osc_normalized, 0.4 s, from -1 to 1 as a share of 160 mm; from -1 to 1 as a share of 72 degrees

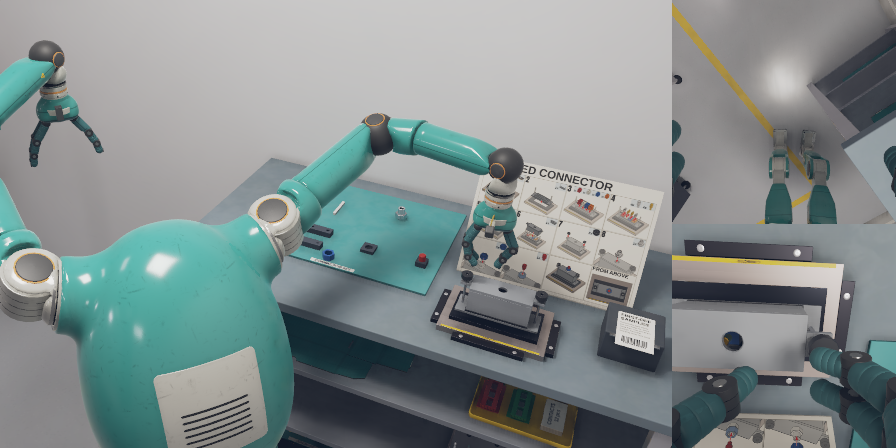R -101 -663 166, 0 1 -100, 71 71 0, 33, tips 0 -26 146, 12 25 147, -12 25 146. L 552 98 274, 0 0 -100, 0 -100 0, 126, tips 0 75 145, 12 -74 147, -12 -74 147. Base. Camera -999 208 1031, 73 -40 -55, -46 -89 4

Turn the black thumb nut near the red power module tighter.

[0.138, 0.103, -0.059, -0.001, -0.006, 0.301, 0.46, 0.000, 0.000, 0.000, 0.000, 0.000, 0.000, 0.000, 0.000, 0.000, 0.000, 0.000, 0.000, 0.000, 0.000, 0.000, -1.00, 0.000, 0.000, 0.000, 0.000, 0.000, 0.000, 0.000, 0.000, 0.000, 0.000, 0.000, 0.000]
